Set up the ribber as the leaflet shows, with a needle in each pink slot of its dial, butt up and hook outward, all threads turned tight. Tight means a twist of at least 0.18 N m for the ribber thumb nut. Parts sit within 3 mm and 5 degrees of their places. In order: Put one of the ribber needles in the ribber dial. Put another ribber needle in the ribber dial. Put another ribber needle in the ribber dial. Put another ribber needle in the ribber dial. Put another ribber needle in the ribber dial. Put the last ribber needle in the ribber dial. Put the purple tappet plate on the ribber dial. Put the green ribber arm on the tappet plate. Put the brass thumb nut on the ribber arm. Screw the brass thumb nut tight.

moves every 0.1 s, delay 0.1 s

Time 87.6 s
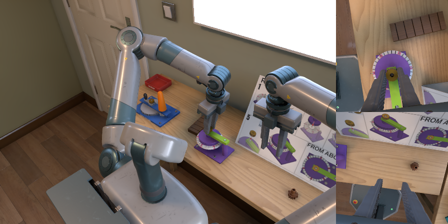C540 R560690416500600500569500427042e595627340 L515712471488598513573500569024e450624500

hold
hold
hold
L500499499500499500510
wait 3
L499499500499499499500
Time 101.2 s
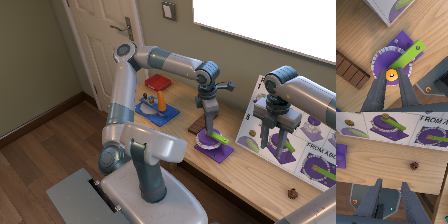C540 R560690417500600500569500427042e595627340 L515713471500600500500500400024e442646514

hold
hold
hold
L500500499500500500510
L500500499500500500509
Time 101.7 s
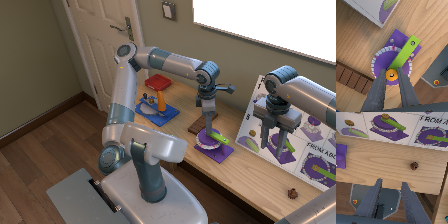C540 R560690416500600500569500427042e595627340 L515713471500600500493500400028e442646514

hold
hold
L499499499500496500500
L499499499500477500500e497484493
L499499499500456500500
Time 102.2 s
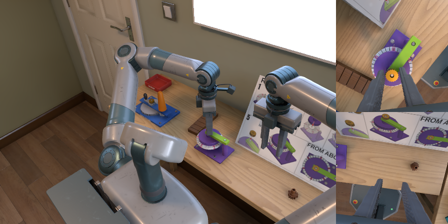C540 R560690417500600500569500427042e595627340 L515713471500600500497500400033e442646514

L500498499501441500500
L500498499500436500500e497480490
L500498499500435500500
L500499500500435500500e498484491
L499499499500436500500e499488493
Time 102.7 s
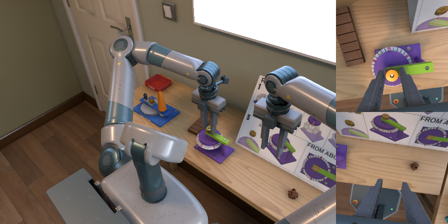C540 R560690417500600500569500427042e595627340 L515713471500600500582500442033e440635508

L499499499500436500500e499490494
L499499499500436500500
L500499499500435500500e499484490
L500499499500435500500
L500499499500435500500
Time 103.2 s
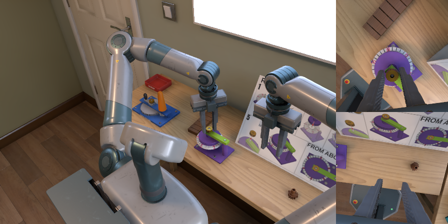C540 R560690416500600500569500427042e595627340 L515713471500600500593500537033e439628504

L499499499501435500500e500479485
L499499499501434500500
L499499499501434500500
L500499499500434499500
L500498499500434499500e502477478
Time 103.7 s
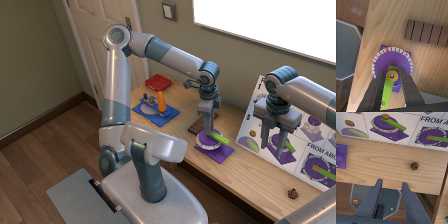C540 R560690416500600500569500427042e595626340 L515713471500600500519500598033e439617496

L500498499500435500500e502483483
L500499500500435500500e503491490
L499499500500435500500e503497496
L499499500501434500500e502499500
L499499499501434500500e502501501
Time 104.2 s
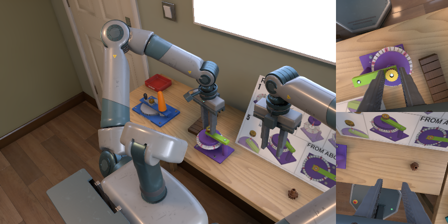C540 R560690417500600500569500427042e595626340 L515713471500600500427500569033e439613491

L500499499500434500500e503501501
L500499499500435500500e502501501
L500499499500435500500e502501501
L499499499500434500500e502501500
L499499499500434500500e502501500
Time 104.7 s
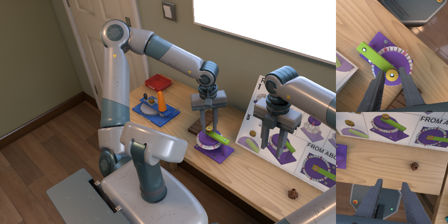C540 R560690416500600500569500427042e595627340 L515713471500600500403500476033e439613491

L499499499500437500500e502501501
L499500499500455500500e503501501
L500500499500476500500
hold
L500499499500498500467
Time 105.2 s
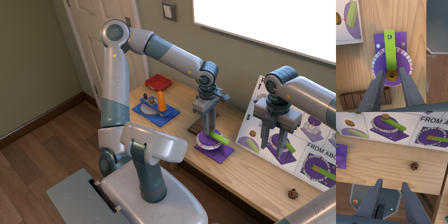C540 R560690416500600500569500427042e595626340 L515713471500600500434500425033e440612491

hold
hold
hold
L499499500501503500500e502505504
L499499499501520500500e501516515
L499499500500542500500
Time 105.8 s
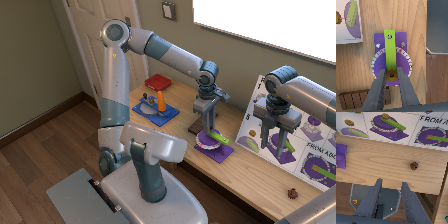C540 R560690416500600500569500427042e595627340 L515713471500600501429500429024e440614493

L499499499500558500500e500528525
L499499499500564500500
L499499499500565500500e502526521
L499499499499565500500
L499499499500565500500e503525518
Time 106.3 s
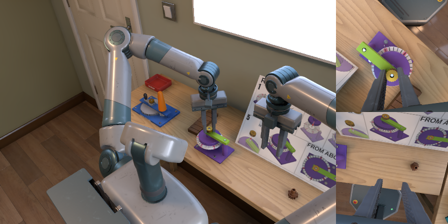C540 R560690416500600500569500427042e595627339 L515713471500600500400500505024e439623500

L499499499500566500500
L499499499500566500500e504523515
L499499499500566500500
L499499499500565500500e505522513
L499499499500565500500
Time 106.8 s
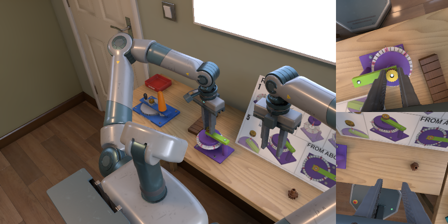C540 R560690416500600500569500427042e595626339 L515713471500600500460500591024e440634508

L499499499500565500500e505521511
L499499499500566500500
L499499499500566501500e506520509
L499499499500566501500
L499499499500566500500e506519508
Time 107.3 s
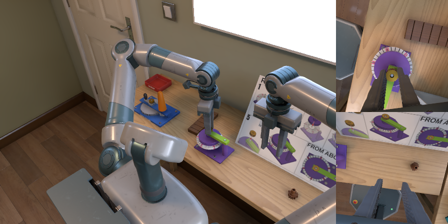C540 R560690416500600500569500427042e595627339 L515713471500600500555500583024e441642512

L499499499500566500500
L499499499500565500500e506519508
L499499499500563500500
L499499499500563500500e502503501
L499499499500562500500
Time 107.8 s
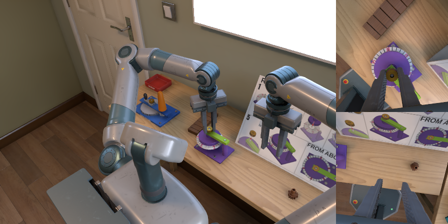C540 R560690417500600500569500427042e595626339 L515713471500600500600500500024e443648515

L499499499500563500500
L499499499500563500500e501499499
L499499499500563500500
L499499499500562500500e502499499
L499499499500563500500e502499499
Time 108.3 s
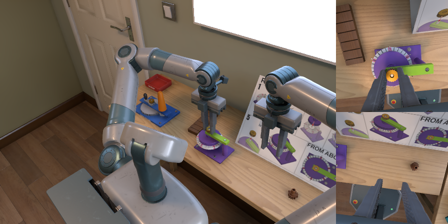C540 R560690416500600500569500427042e595626339 L515713471500600500565500424024e443647515

L499499499500564500500
L499499499501553500500
L499499499501532500500
hold
hold
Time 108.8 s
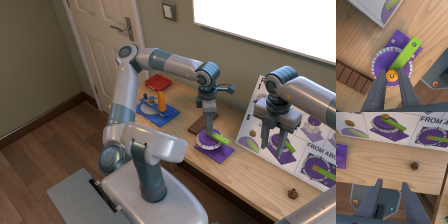C540 R560690417500600500569500427042e595626340 L515714471500600500494500400024e443648515

L499499499500501500500
hold
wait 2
L499499499500500500510
L499499499500500500509
hold
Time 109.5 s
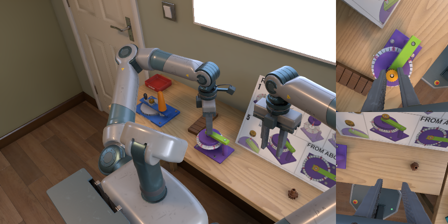C540 R560690416500600500569500427042e595626340 L515714471500600500493500400029e443648515

hold
L500499499500488500500
L500499499500466500500
L500499499500447500500
L500499499500437500500
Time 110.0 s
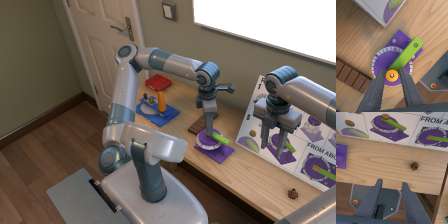C540 R560690417500600500569500427042e595626340 L515714471500600500517500401033e442645514

L500499499500434500500e497483492
L500499500500433500500
L499499500500433500500e498485492
L499498499500434500500
L499499499500434500500e498483491
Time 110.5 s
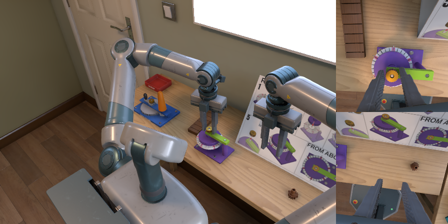C540 R560690417500600500569500427042e595627340 L515714471500600500592500462033e440637510

L500499499500434500500
L500499499500433500500e499482489
L500499499500433500500
L499499499500433500500e499481487
L499499499500434500500
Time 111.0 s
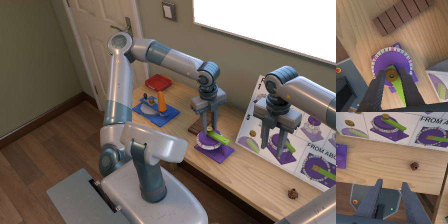C540 R560690416500600500569500427042e595627340 L515714471500600500581500559033e439628504

L499498499501434500500e500479485
L500498499501434500500
L500499499501433500500
L500499499500433500500e501476479
L499499499500433499500
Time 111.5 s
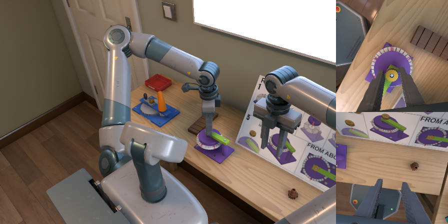C540 R560690416500600500569500427042e595626340 L515714471500600500493500600033e440617496

L499499499500434499500e502483483
L499499500501434500500e503491491
L500499500500434500500e503498498
L500499500500434500500e503501500
L500499499500433500500e502501500
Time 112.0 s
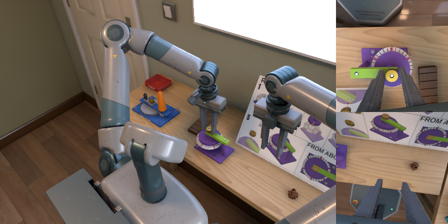C540 R560690416500600500569500427042e595626340 L515714471500600500411500546033e440613491

L499499499500433500500e502501501
L499499499500433500500e502501501
L499499499500446500500e503501501
L499499499500468500500
hold
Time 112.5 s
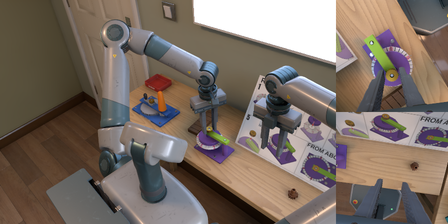C540 R560690416500600500569500427042e595626340 L515714471500600500408500461033e439613491

hold
L500499499500499500467
hold
hold
hold
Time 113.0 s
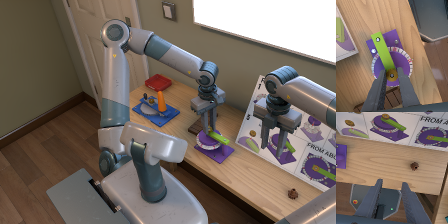C540 R560690416500600500569500427042e595626340 L515713471501600500413500450024e439612491

L499499499500512501500e502512511
L499499499501534500500e501522520
L499499499500553500500
L500499499500563500500e501528524
L500499499500566500500
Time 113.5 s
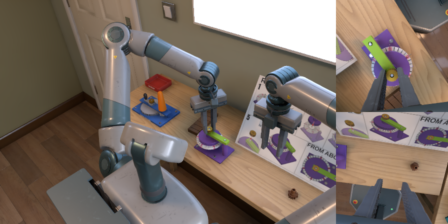C540 R560690417500600500569500427042e595627339 L515714471500600500400500491024e439620498

L500499499500566500500e503527521
L500500499500566500500
L499500499500567500500
L499500499500567500500e503524516
L499500499500567500500
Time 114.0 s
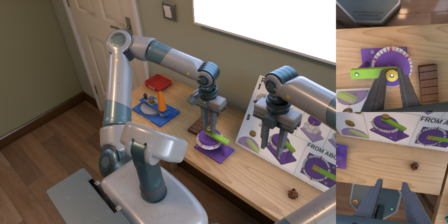C540 R560690416500600500569500427042e595626340 L515714471500600501440500580024e440630506

L499500499499566500500e504524514
L499500499500566500500
L499500499500566501500e506522512
L499500499500567501500
L499500499500567501500e506520510
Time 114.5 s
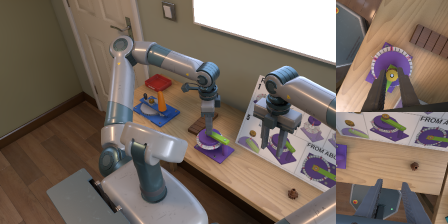C540 R560690416500600500569500427042e595627339 L515714471500600500536499593024e441639511

L499500500500567500500
L499500500500566500500e505520509
L499500500500566500500
L499500500500566500500e506520508
L499500500500567500500
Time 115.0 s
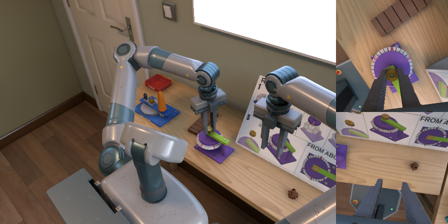C540 R560690416500600500569500427042e595626339 L515714471500600500598500518024e442646514

L499500500500566501500
L500500500500565500500e503502500
L500500500500564500500
L500500500501564500500
L500500500501564500500e501498499
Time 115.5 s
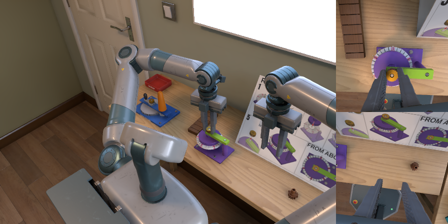C540 R560690416500600500569500427042e595626340 L515714471500600500569500427024e443649515

L500500500501563500500
L500500500501557500500
L500500500500538500500
hold
hold
